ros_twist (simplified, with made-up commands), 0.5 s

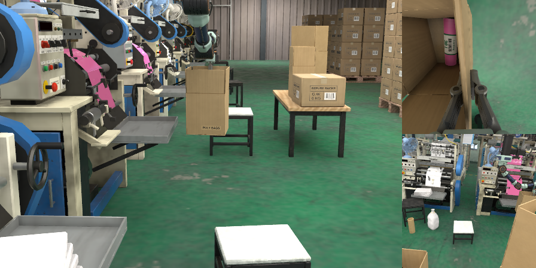R 535 -204 767, -3 1 -100, 92 -38 -3, 4. Base. Camera -2199 503 1017, 95 -23 -20, -23 -97 0

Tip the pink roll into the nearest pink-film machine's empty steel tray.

twist: {linear: {x: 0.000, y: 0.000, z: 0.000}, angular: {x: 0.00, y: 0.00, z: 0.00}}
gripper: {position: 0.000}
cmd_vel: {linear: {x: 0.052, y: 0.003}, angular: {z: 0.014}}
